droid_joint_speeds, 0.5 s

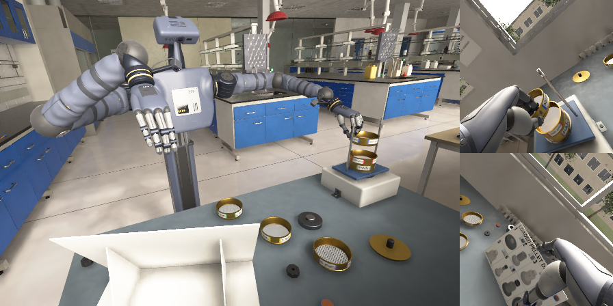R joints 82 50 -55 109 -116 97 -132, 556 -234 402, 0 0 -100, 100 0 0, 96, tips 15 -12 123, 21 106 124, 4 106 125, -13 107 122, -28 104 102. L joints 55 90 -66 90 94 -23 -4, 555 558 250, 32 -1 -95, -95 2 -32, 0, tips 16 -40 124, 21 -56 126, 4 -51 124, -13 -51 122, -27 -60 109. Torso joints 723. Base. Camera 1094 -362 574, -80 47 -38, 52 85 -5

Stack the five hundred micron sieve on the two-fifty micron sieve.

[0.00, 0.00, 0.00, 0.00, 0.00, 0.00, 0.00, 0.00, 0.000, 0.000, 0.000, 0.000, 0.000, 0.000, 0.000, 0.000, 0.000, 0.000, 0.000, 0.000, 0.000, 0.000, 0.000, -0.08, -0.10, -0.05, -0.09, -0.12, 0.12, 0.10, 1.00, 0.000, 0.000, 0.000, 0.000, 0.000, 0.000, 0.000, 0.000, 0.000, 0.000, 0.000, 0.000, 0.000, 0.000, 0.000, 0.000, 0.000, 0.000, 0.000]
